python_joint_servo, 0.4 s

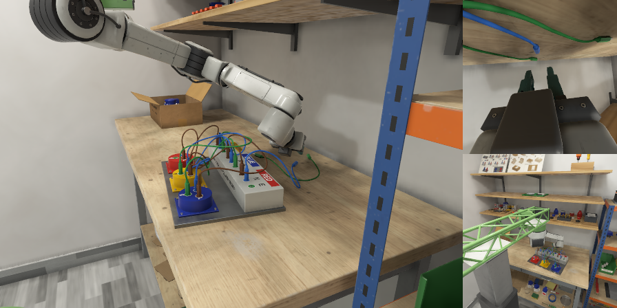R joints -40 75 108 91 -17 -90 69, 923 91 64, 60 60 -53, -71 70 0, 30. Torso joints 553. Base. Camera 460 -775 387, 26 91 -33, 96 -28 -1
arm.servo_j([-0.695, 1.302, 1.893, 1.584, -0.301, -1.569, 1.211])
arm.gripper.move(0.030)
torso.move(0.553)
base.move(0.000, 0.000, 0.000)

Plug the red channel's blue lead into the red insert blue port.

arm.servo_j([-0.677, 1.247, 1.918, 1.512, -0.256, -1.525, 1.191])
